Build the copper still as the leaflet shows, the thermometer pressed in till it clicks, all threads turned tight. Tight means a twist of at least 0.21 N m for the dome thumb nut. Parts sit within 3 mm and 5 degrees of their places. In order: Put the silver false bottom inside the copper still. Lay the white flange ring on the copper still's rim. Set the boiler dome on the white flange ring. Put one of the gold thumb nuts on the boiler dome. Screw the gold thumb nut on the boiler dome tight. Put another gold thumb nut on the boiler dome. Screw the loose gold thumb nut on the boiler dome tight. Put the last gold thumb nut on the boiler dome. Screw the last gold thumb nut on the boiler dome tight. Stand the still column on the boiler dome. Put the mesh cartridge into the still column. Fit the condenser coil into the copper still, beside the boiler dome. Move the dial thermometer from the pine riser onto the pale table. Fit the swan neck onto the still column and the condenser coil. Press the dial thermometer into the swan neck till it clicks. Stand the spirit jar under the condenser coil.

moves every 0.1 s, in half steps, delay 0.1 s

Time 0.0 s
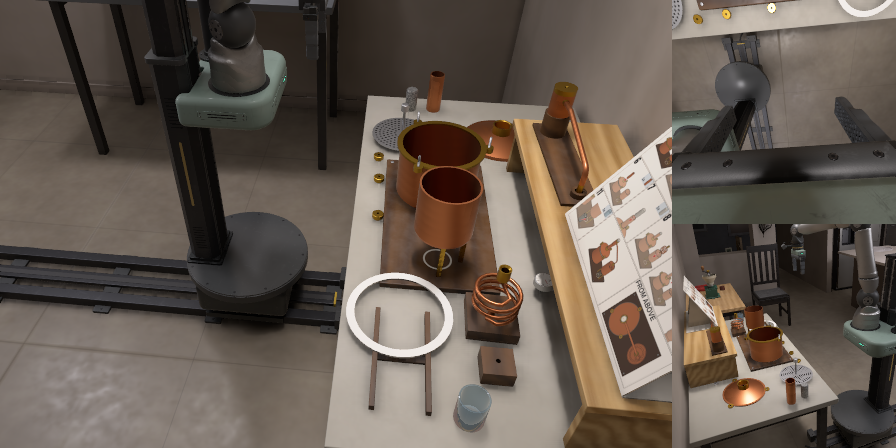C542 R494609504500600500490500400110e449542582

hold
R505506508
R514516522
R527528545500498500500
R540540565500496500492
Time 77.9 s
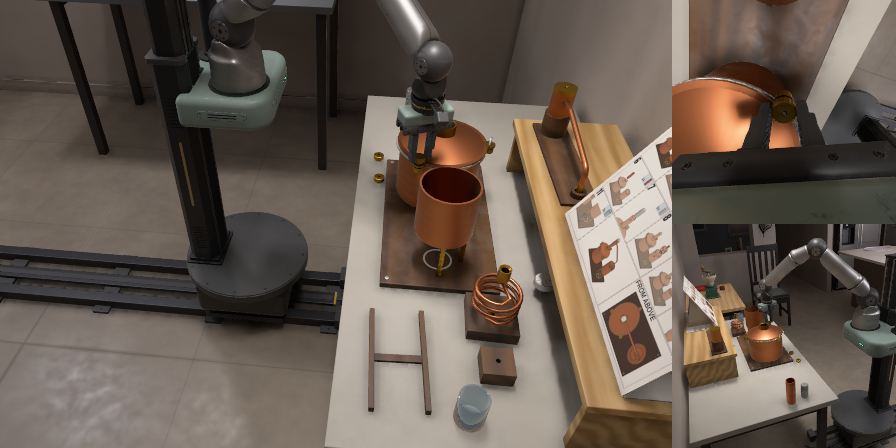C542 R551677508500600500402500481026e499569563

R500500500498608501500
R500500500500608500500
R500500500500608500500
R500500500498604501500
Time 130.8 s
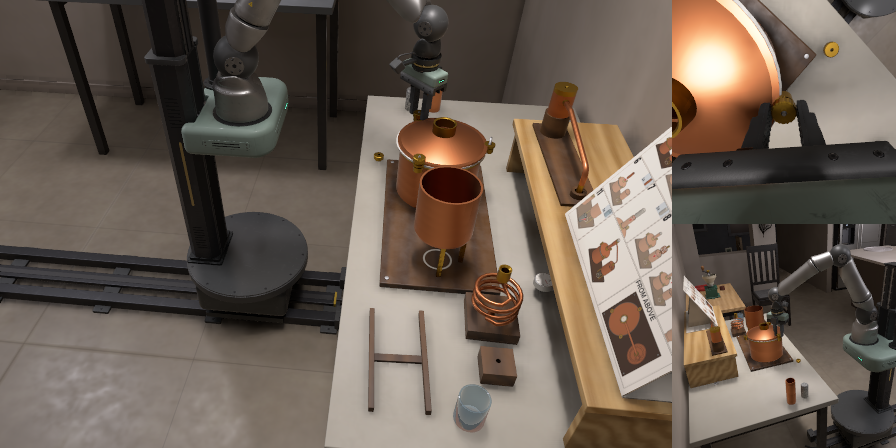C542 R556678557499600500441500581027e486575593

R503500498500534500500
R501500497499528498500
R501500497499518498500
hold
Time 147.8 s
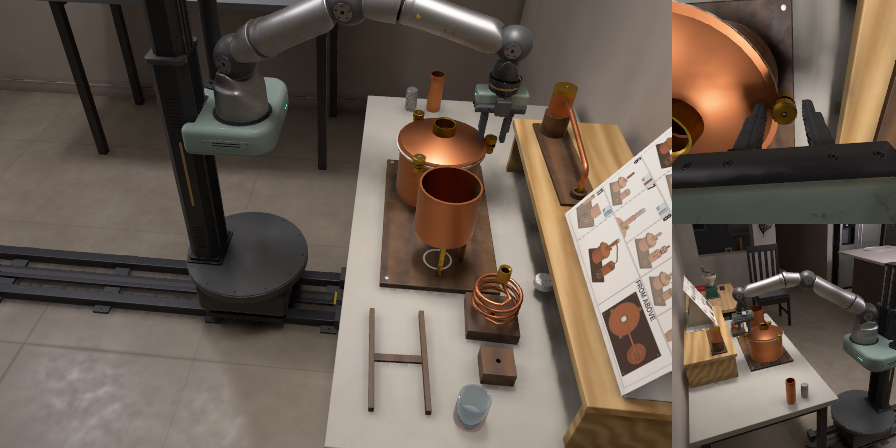C542 R595677529499600500599501513039e510608556

R500500500500434500500
R500500500500454500500
R500502500500472500482
R500500500500488500500
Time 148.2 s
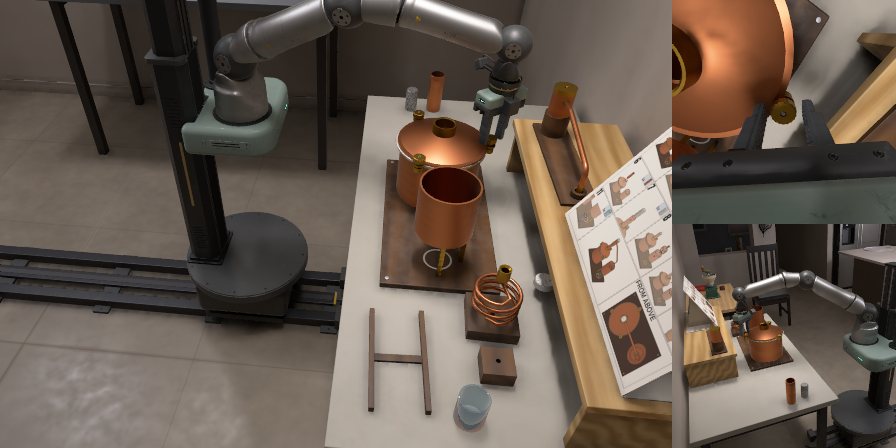C542 R595677529499600500585501553039e510608555

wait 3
R502500499500502500493
R502500499500500500504
R502500499500500500500
hold
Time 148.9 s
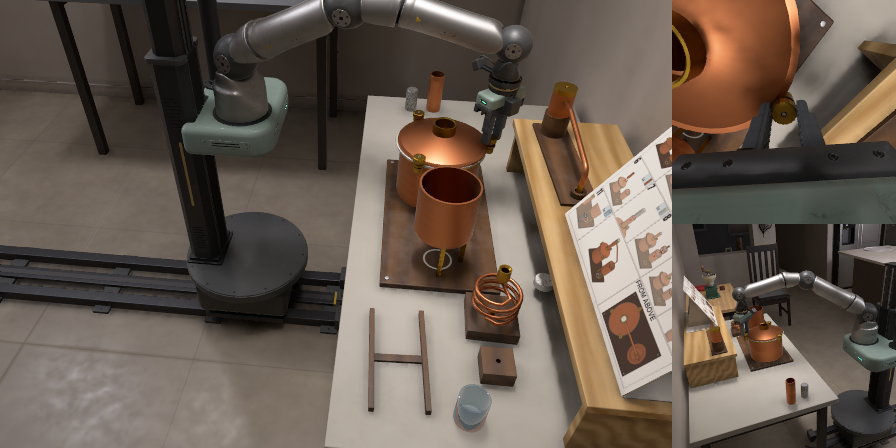C542 R595677529499600500582501557026e510608554

R502500499500514500500
R502500499500538500500
R500500500500564500500
R500500500497588499500
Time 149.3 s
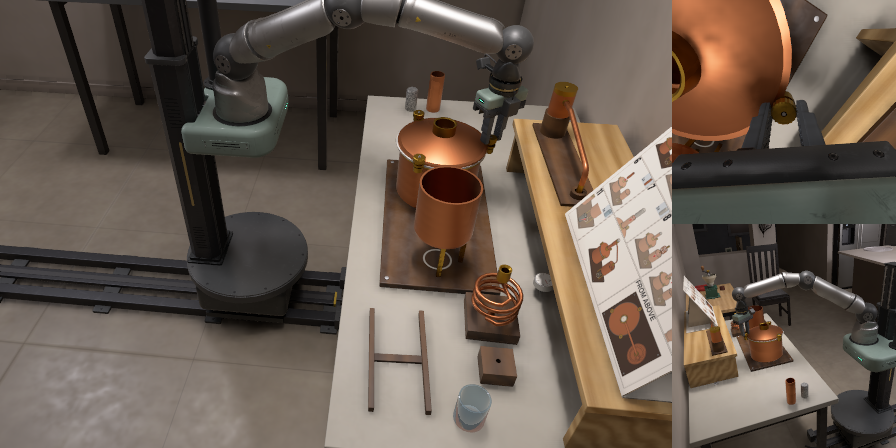C542 R595677529499600500591501540026e510609555

R500500500497600499500
R500500500498604501500
R500500500498604501500
R500500500498604501500
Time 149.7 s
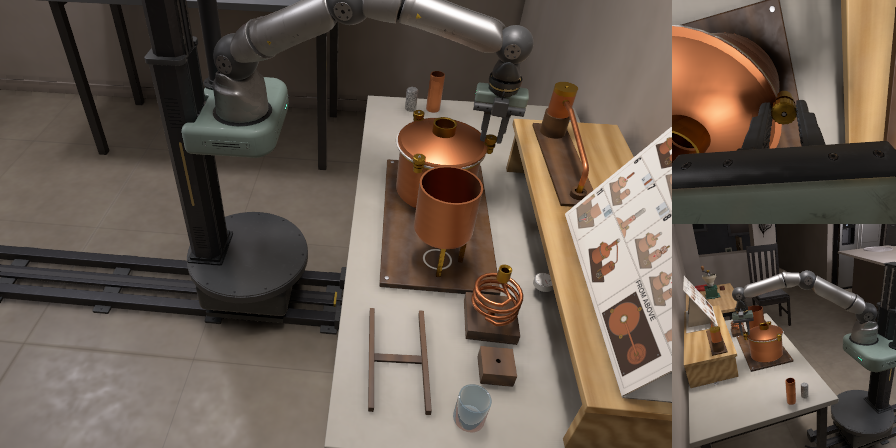C542 R595677529499600500594501467026e511608558

R500500500498602501500
R500500500498602501500
R500500500498604501500
R498500501500604500500
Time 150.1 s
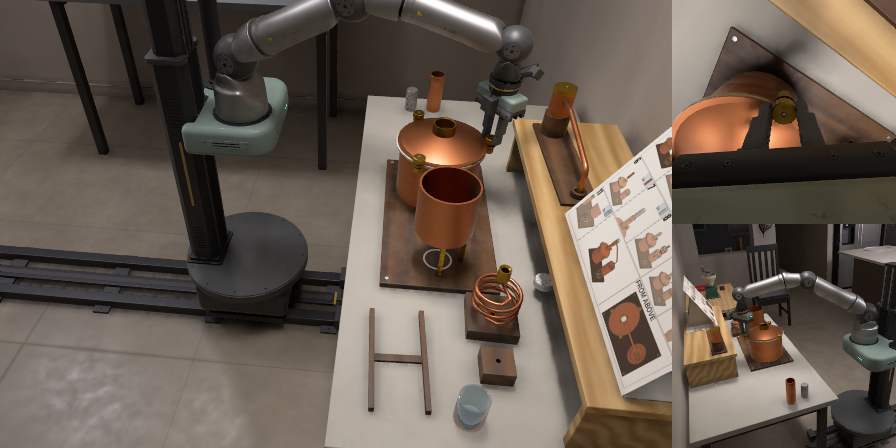C542 R595677528499600500535501406026e513607562

R498500501498604501500
R498500501498604501500
R498500501498602501500
R498500501497602499500
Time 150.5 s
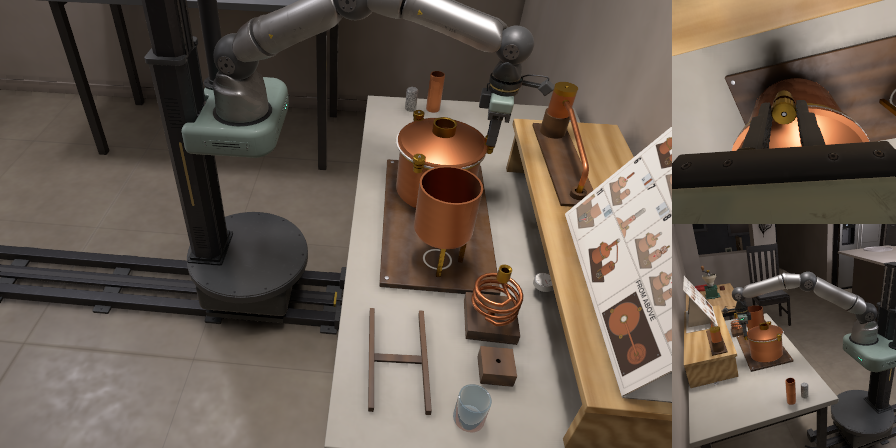C542 R595677528499600501467500406026e514607564

R499500503498604501500
R499500503498604501500
R499500503498604501500
R499500503498604501500
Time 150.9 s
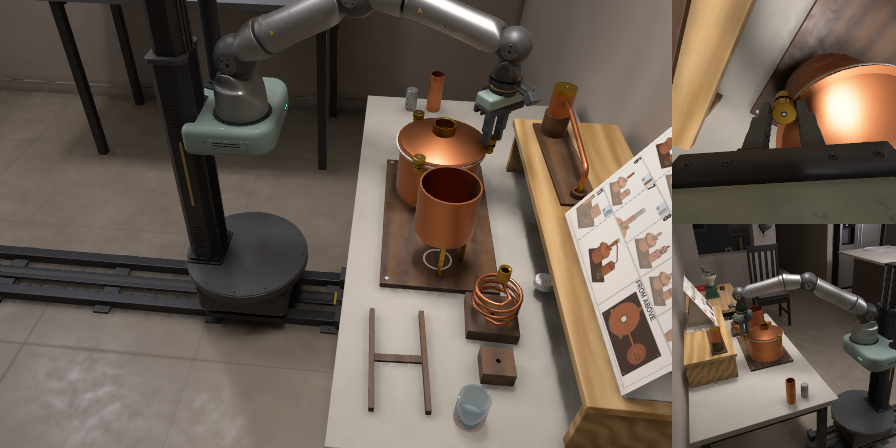C542 R595678528499600500410500456026e515608568

R499500503498602501500
R499500503498602501500
R499500503498602501500
R499500503498604501500
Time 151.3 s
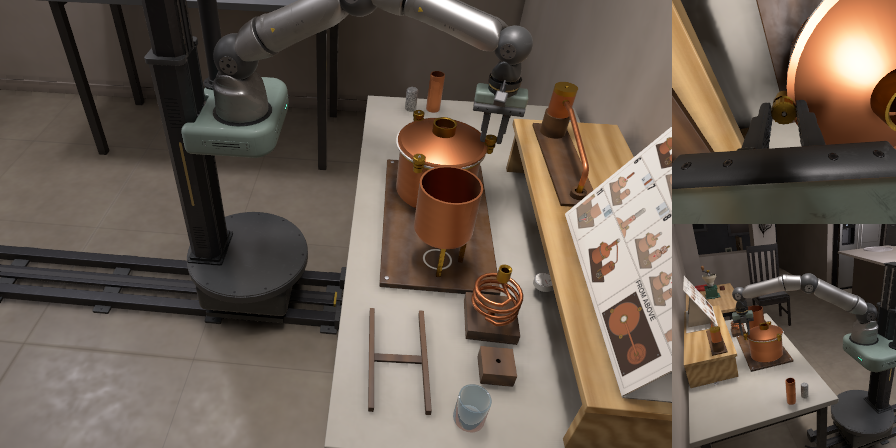C542 R595678528499600500405499533026e516608571

R501500502498604501500e513512520
R501500502500602500500
R501500502500594500500
R501500502500576500500
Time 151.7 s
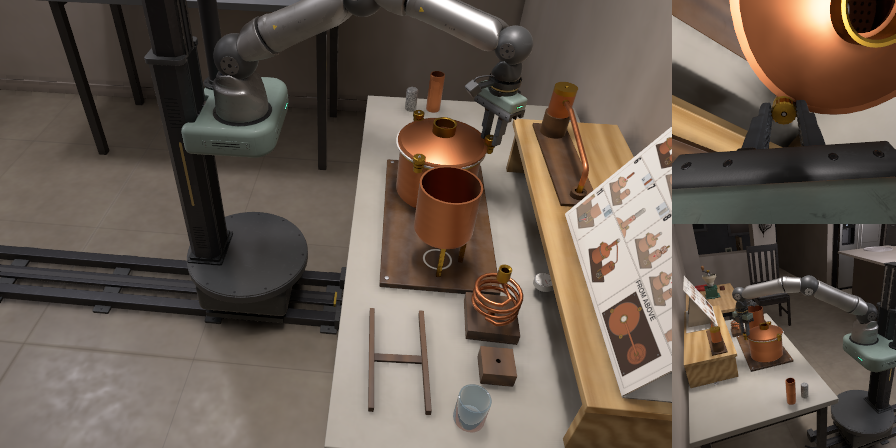C542 R595678528499600500455500589026e519610575

R501500502498556501500
R501500502498536501500
R501500502500520500513
R501500502500506500500
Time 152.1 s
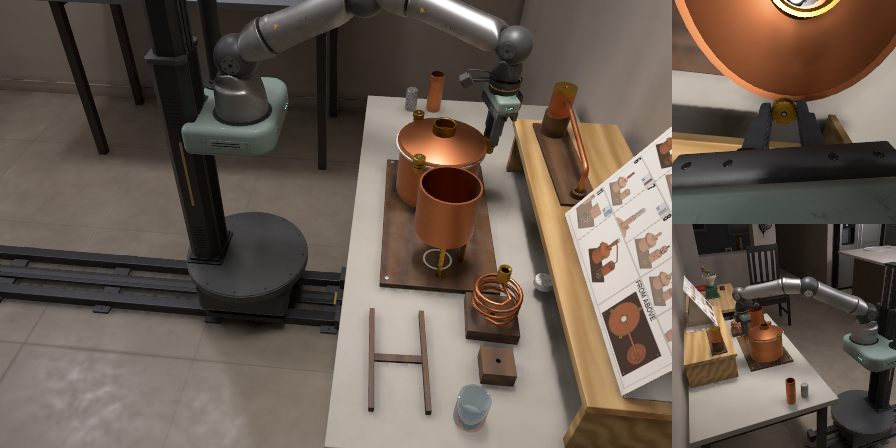C542 R595678528499600500491500600026e520611577

R500500500500486500500
R499500498500464500500
R499500498500442500500
R500500500502416499500
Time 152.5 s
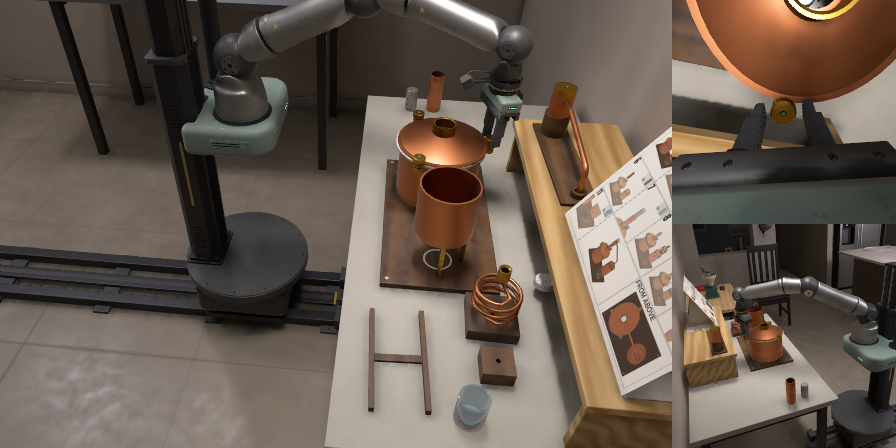C542 R595678529499600500475500597039e519611576

R500500500502400499500
R500500500500398500500
R500500500500396500500
R500500500503396501500
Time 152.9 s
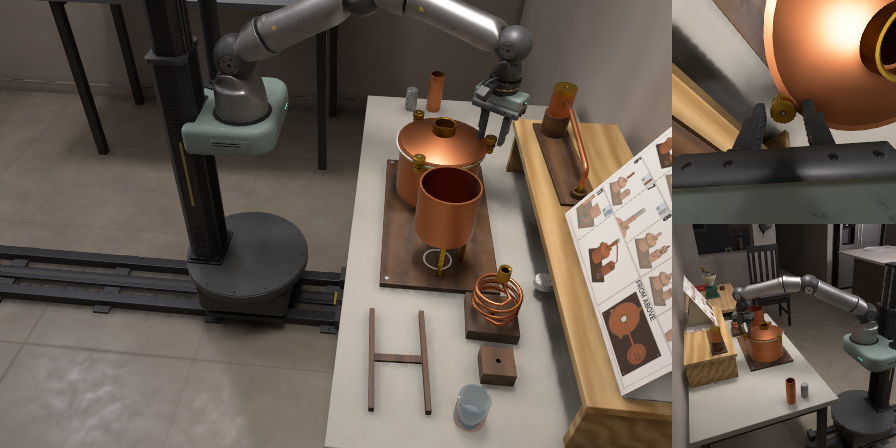C542 R595678529499600500416499555039e518609574

R500500500503396501500
R501500502502396499500
R500500500502396499500
R500500500500398500500
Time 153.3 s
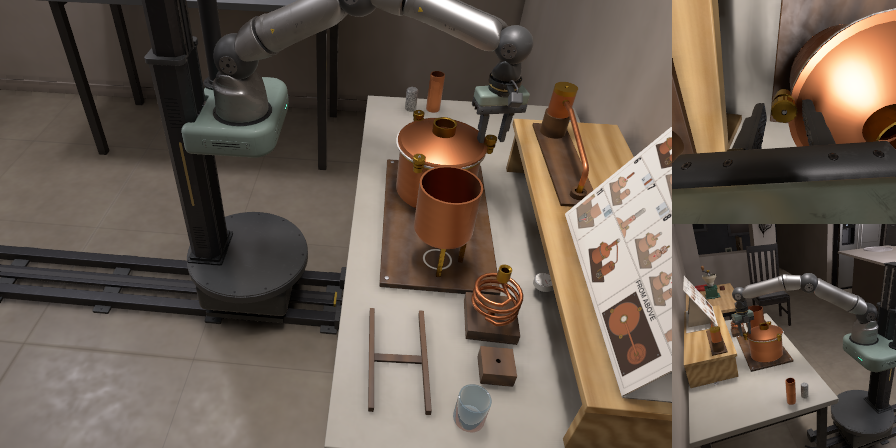C542 R595677529499600500402499479039e516608570

R500500500500398500500
R500500500501396502500
R501500497501396502500
R500500500503396501500
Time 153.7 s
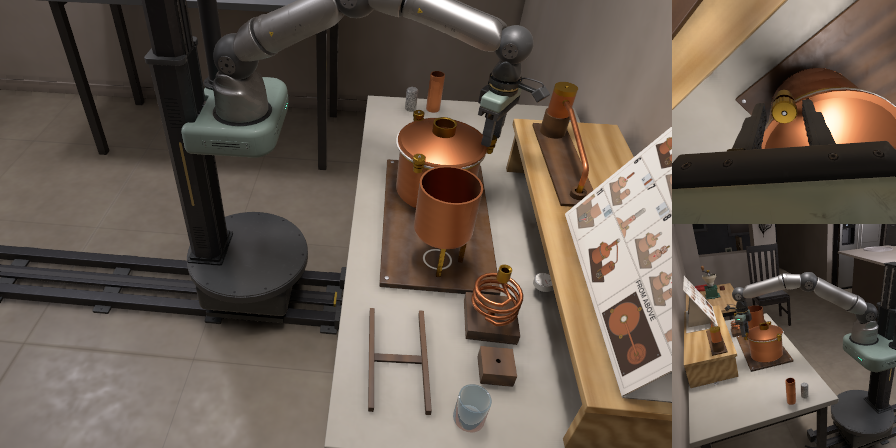C542 R595678528499600500446499416039e515607567

R498500501502396499500
R500500500502396499500
R500500500500396500500
R500500500500398500500
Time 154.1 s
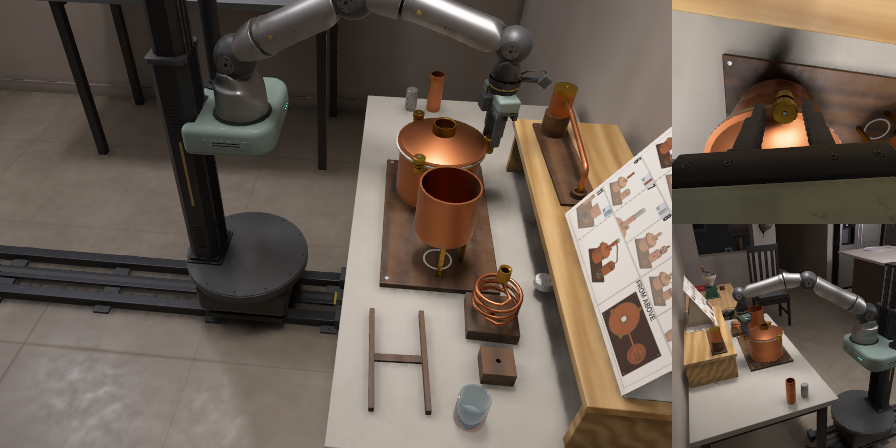C542 R595678529499600500522500402039e513607563

R500500500503398501500
R500500500503396501500
R500500500500396500500
R501500502500396500500
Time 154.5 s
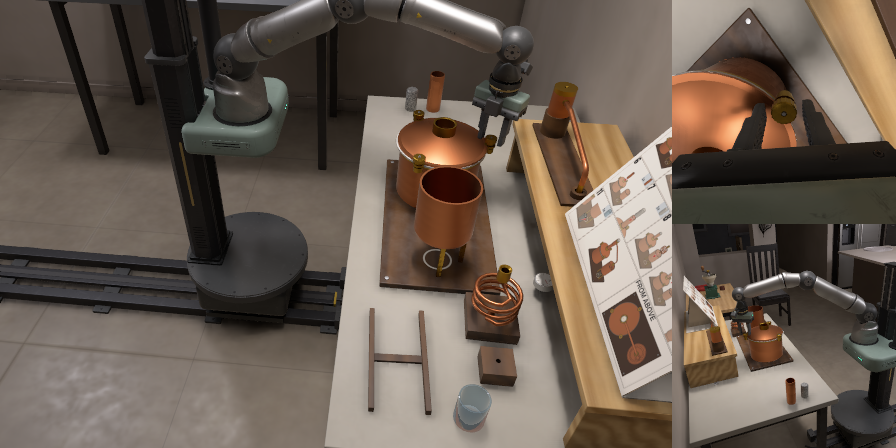C542 R595678529499600500584501446039e512607560

R500500500502396499500
R500502500502396499500
R499500498500408500500
R500500500501424502500
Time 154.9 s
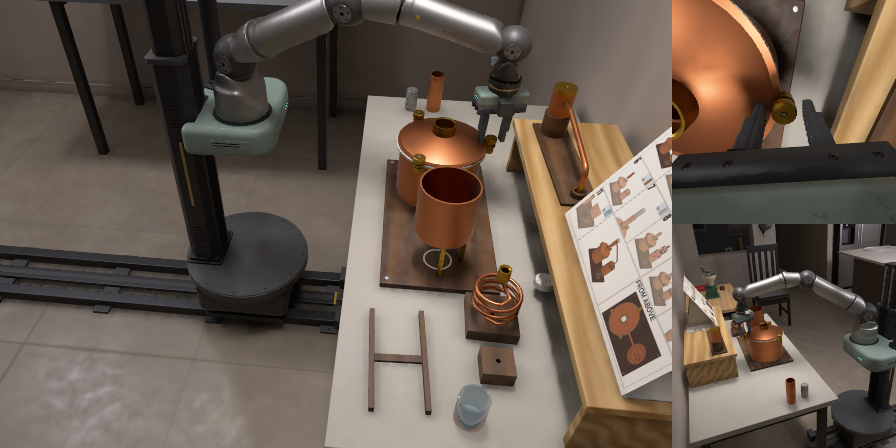C542 R595678529499600500598501521039e510608556

R500500500500444500500
R500500500502464499500
R500500500502480499481
R502500499500494500500
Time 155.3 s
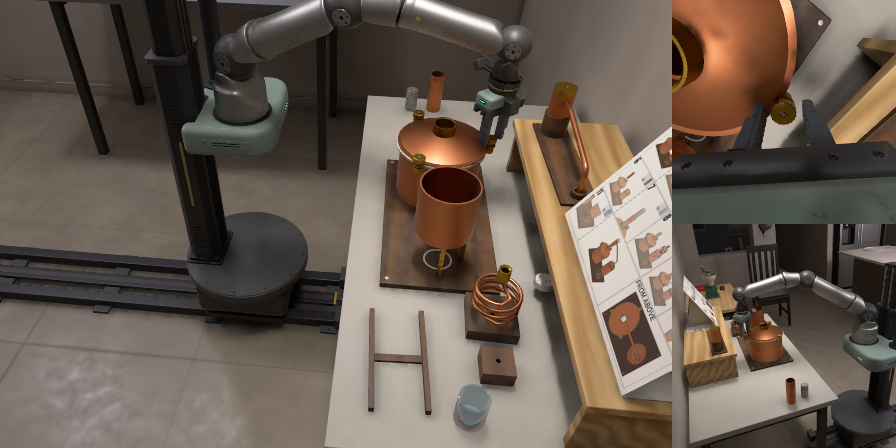C542 R595678529499600500583501556039e510608555

hold
hold
hold
R500498500500502500493
R500498500500502500504
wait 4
R501498502
hold
R501496502
hold
hold
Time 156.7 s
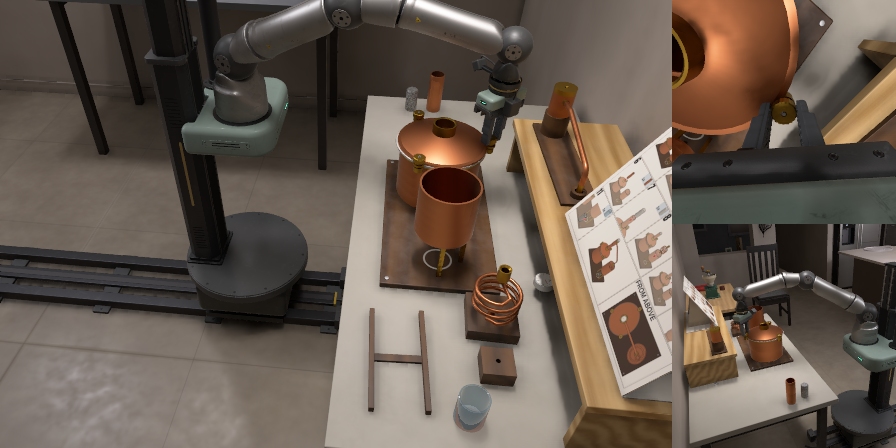C542 R595678528499600500583501556026e510609554

R501496502500524500500
R501496502500552500500
R501496502498578501500
R501496502498594501500
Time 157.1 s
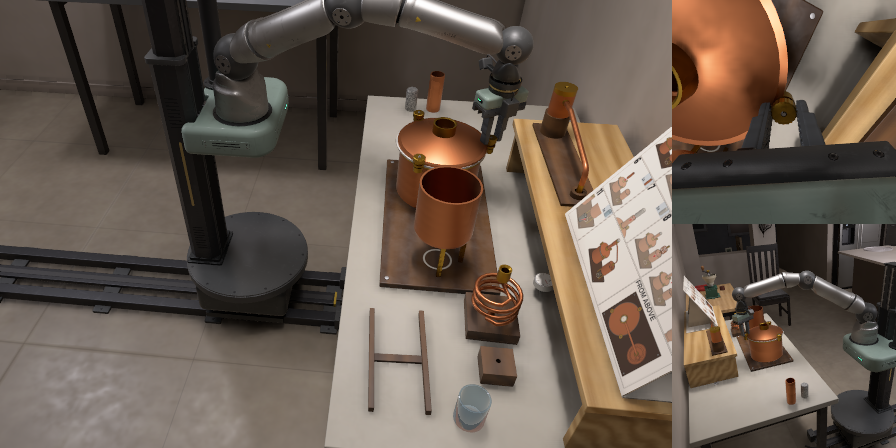C542 R595678529499600501595501532026e510608555

R501496502497602499500
R500498500497604499500
R500496500498604501500
R500496500498604501500
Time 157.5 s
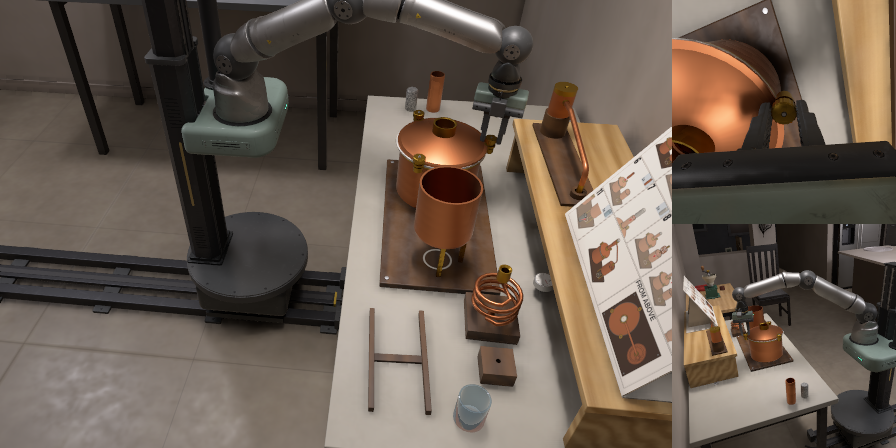C542 R595678529499600500590501457026e511607558

R501496502498604501500
R501498502498602501500
R500496500498602501500
R498496501498604501500
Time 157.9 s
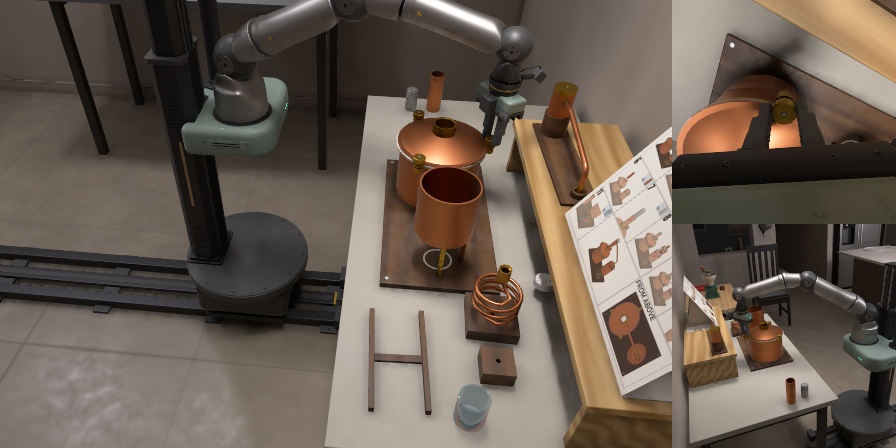C542 R595678528499600500525501403026e513607563

R499496503497604499500
R499498503497604499500
R499498503498602501500
R499498503498602501500
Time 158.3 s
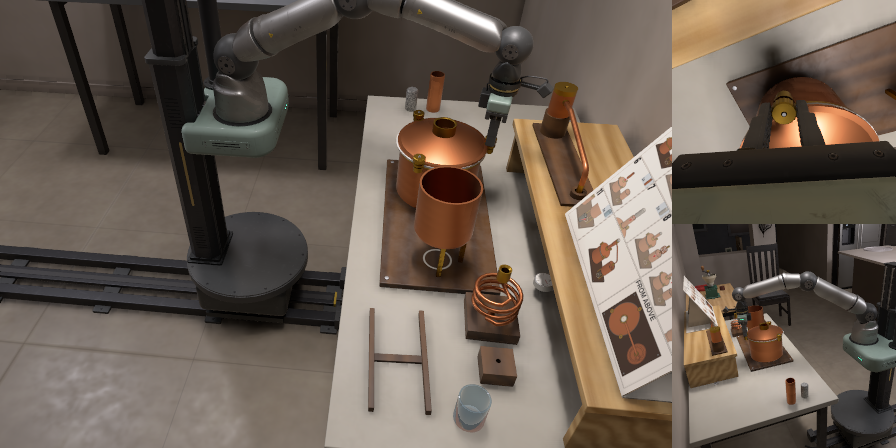C542 R595678528499600500457500410026e514607565

R499498503498604501500
R499498503498604501500
R499498503498602501500
R499498503498604501500
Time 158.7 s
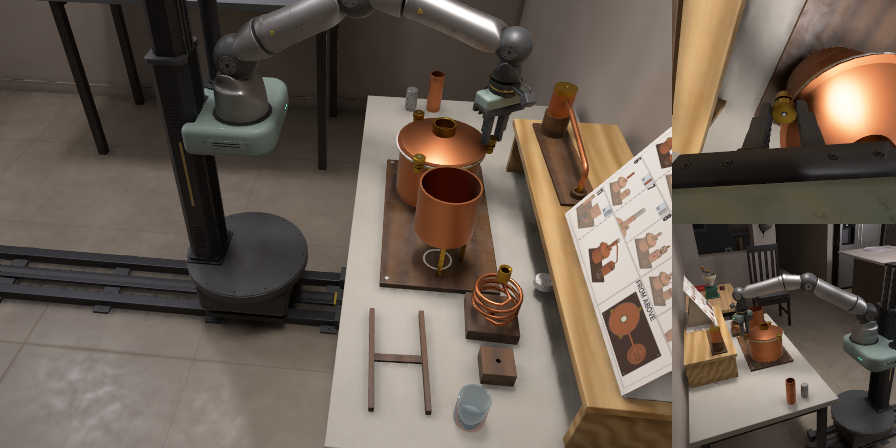C542 R595678528499600501406499466026e515608568

R499498503498604501500
R499498503498604501500
R499498503498602501500
R501498502498602501500
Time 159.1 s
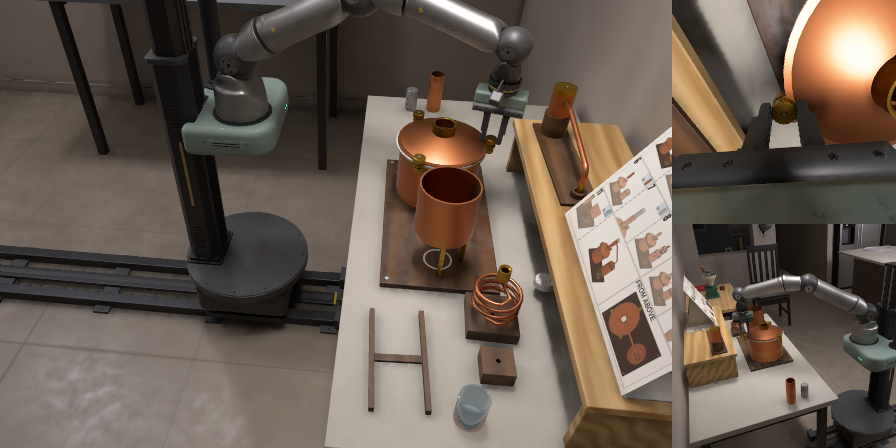C542 R595678528499600500410499543026e517608572

R501498502498604501500
R501498502498600501500
R501498502498584501500
R501498502498566501500
